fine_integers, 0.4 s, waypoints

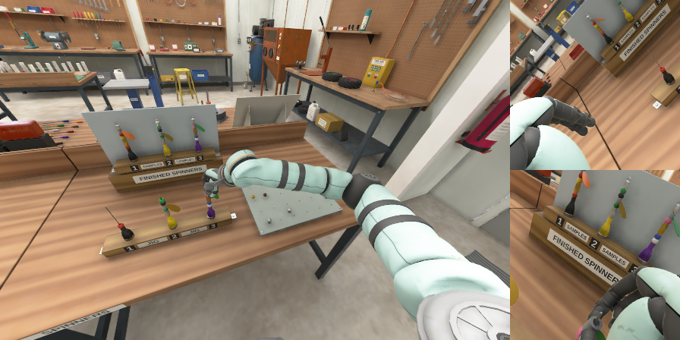R 547 -31 145, 2 38 -92, 98 18 9, 2, tips 15 27 90, 16 46 92, 6 37 55. L 308 402 318, 0 0 -100, -100 0 0, 81, tips 13 10 103, 18 -89 104, 3 -90 105. Base. Head -20 32. Camera 154 -30 549, 71 -29 -63, -34 -94 5
54730,-3090,14475,-18204,-22181,-4604,237,1499,2667,9026,1589,4619,9183,553,3710,5477,30758,40153,31778,22186,-22209,0,8060,1268,1032,10331,1783,-8902,10427,345,-8951,10525,0,0,0,-3521,5507

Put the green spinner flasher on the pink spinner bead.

54697,-3063,14510,-17205,-23444,-3889,0,1546,2976,8897,1648,4243,8988,555,3738,5469,30759,40161,31772,22189,-22212,-3,8060,1268,1032,10331,1783,-8902,10427,345,-8951,10525,-6,0,1,-3519,5507
